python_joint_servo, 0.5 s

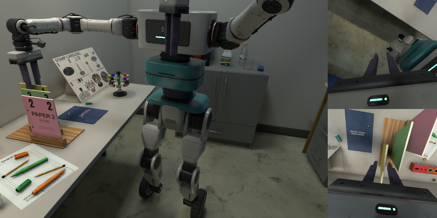R joints 95 80 -93 86 -89 92 84, 423 -534 968, 0 0 -100, 98 19 0, 38. L joints 120 31 -77 113 125 -104 48, 306 94 1177, 0 -1 -100, -67 -74 0, 32. Torso joints 388. Base. Camera 972 390 1313, -81 -39 -44, -44 90 2
right.servo_j([1.660, 1.401, -1.632, 1.500, -1.558, 1.597, 1.474])
right.gripper.move(0.038)
left.servo_j([2.087, 0.541, -1.345, 1.976, 2.188, -1.807, 0.831])
left.gripper.move(0.032)
torso.move(0.388)
base.move(0.000, 0.000, 0.000)

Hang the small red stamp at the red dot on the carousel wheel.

right.servo_j([1.759, 1.426, -1.523, 1.665, -1.522, 1.795, 1.580])
